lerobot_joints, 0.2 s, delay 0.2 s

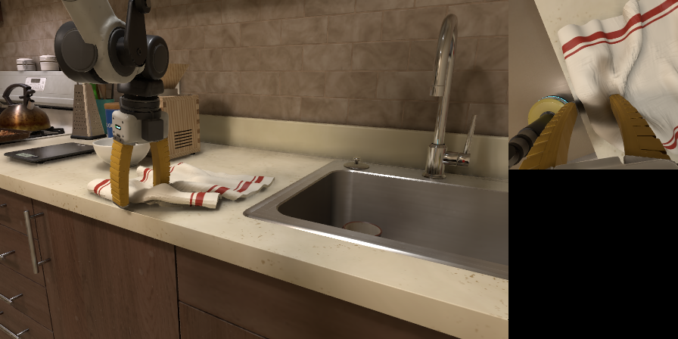R joints -61 39 143 7 86 -64, 272 511 925, -7 12 -99, 82 57 1, 65. Torso joints 169. Camera 330 -176 1152, 22 94 -25, 97 -23 0
{"j1.pos": -61.4, "j2.pos": 39.2, "j3.pos": 142.7, "j4.pos": 7.0, "j5.pos": 86.0, "j6.pos": -63.5, "grip.pos": 58, "t1.pos": 169.3}

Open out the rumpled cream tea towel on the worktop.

{"j1.pos": -59.7, "j2.pos": 36.9, "j3.pos": 141.0, "j4.pos": 10.2, "j5.pos": 85.9, "j6.pos": -67.3, "grip.pos": 58, "t1.pos": 169.3}
